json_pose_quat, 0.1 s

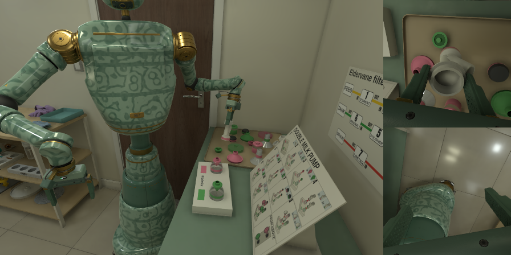R 361 -242 863, 0 0 -100, 0 -100 0, 110. L 81 477 962, 17 -22 -96, -75 60 -27, 51. Base. Camera 976 12 1366, -88 25 -40, 27 96 0
{"right": {"position": [0.361, -0.242, 0.863], "rotation": [0.000, 1.000, 0.000, 0.000], "gripper": 0.110}, "left": {"position": [0.081, 0.477, 0.962], "rotation": [0.030, -0.425, 0.895, -0.137], "gripper": 0.051}, "base": [0.000, 0.000, 0.000]}

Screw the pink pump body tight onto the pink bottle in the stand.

{"right": {"position": [0.362, -0.243, 0.864]}, "left": {"position": [0.147, 0.460, 0.972], "rotation": [0.018, -0.427, 0.886, -0.178], "gripper": 0.041}}
